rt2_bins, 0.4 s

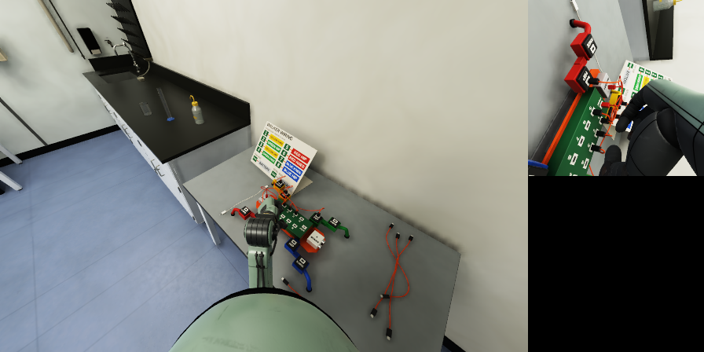R 513 -71 184, 26 -64 -72, 90 44 -6, 12, tips 23 34 129, 24 78 131, 8 52 90, -13 49 79. Base. Head 0 44. Camera 112 0 807, 72 0 -69, 0 -100 0

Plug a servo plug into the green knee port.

0 91 68 127 160 158 96 228 128 128 128 128 128 128 128 128 128 128 128 128 128 128 128 128 128
